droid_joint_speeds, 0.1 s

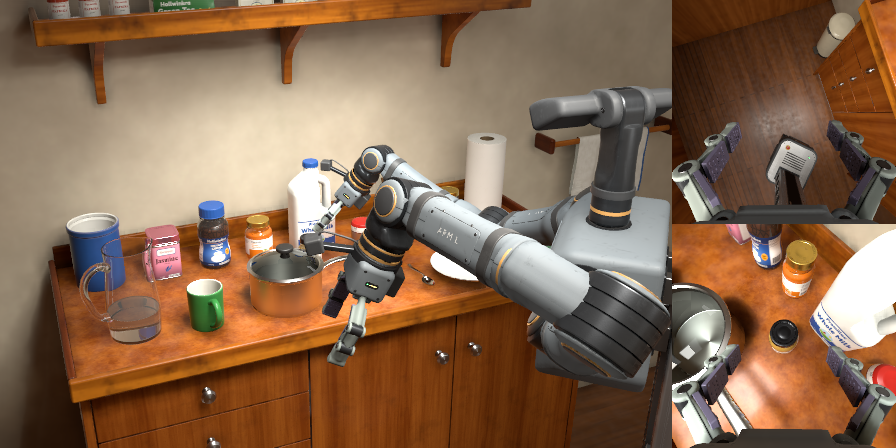R joints 54 27 57 29 -77 160, 739 -437 135, 61 4 -79, 8 -100 1, 106. L joints 29 124 134 112 -76 -115, 388 331 324, 41 15 -90, 46 -89 6, 106. Torso joints 704. Camera 4 1212 925, 36 -84 -40, -92 -39 -1

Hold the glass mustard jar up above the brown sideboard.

[-0.10, 0.00, 0.13, 0.03, 0.04, 0.10, 0.00, 0.00, -0.01, 0.00, 0.00, -0.01, 0.00, 0.00, 0.000]
